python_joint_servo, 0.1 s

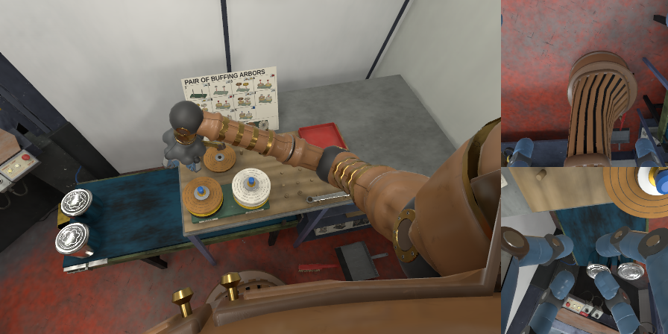R joints 29 40 -81 112 -147 96 130, 596 73 264, 26 21 -94, -46 88 7, 40, tips 0 -30 179, 30 0 179, 0 30 179, -30 0 179. L joints 43 72 94 128 107 98 -135, -32 671 358, 0 0 -100, 82 58 0, 195, tips 0 110 179, 110 0 179, 0 -110 179, -110 0 179. Torso joints 642. Base. Head -17 60. Camera 98 -15 989, 47 -15 -87, -29 -96 0
right.servo_j([0.503, 0.691, -1.406, 1.960, -2.558, 1.672, 2.264])
right.gripper.move(0.040)
right.move_thumb(0.000, -0.030, 0.179)
right.move_index(0.030, 0.000, 0.179)
right.move_middle(0.000, 0.030, 0.179)
right.move_ring(-0.030, 0.000, 0.179)
left.servo_j([0.748, 1.256, 1.645, 2.235, 1.866, 1.707, -2.361])
left.gripper.move(0.195)
left.move_thumb(0.000, 0.110, 0.179)
left.move_index(0.110, 0.000, 0.179)
left.move_middle(0.000, -0.110, 0.179)
left.move_ring(-0.110, 0.000, 0.179)
torso.move(0.642)
base.move(0.000, 0.000, 0.000)
head.move(-0.298, 1.050)

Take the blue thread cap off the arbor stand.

right.servo_j([0.494, 0.805, -1.513, 1.950, -2.388, 1.707, 2.313])
left.servo_j([0.747, 1.255, 1.646, 2.236, 1.867, 1.707, -2.361])
base.move(0.000, 0.000, -0.001)
